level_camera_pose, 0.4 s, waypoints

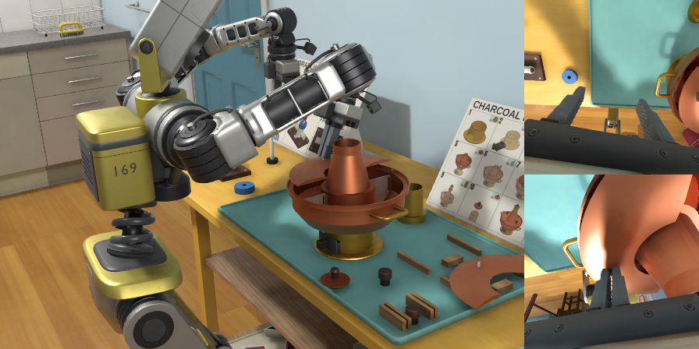R 113 509 1469, -35 91 -21, 50 -1 -86, 4. L 30 443 1651, 0 100 0, 33 0 -94, 79. Base. Camera 712, -2 35 94, 100 6 0
R528627617465591479550499414004 L508611663500600500533500406079 B500500500

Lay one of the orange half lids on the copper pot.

R528629617465591479550499413000 L507611663
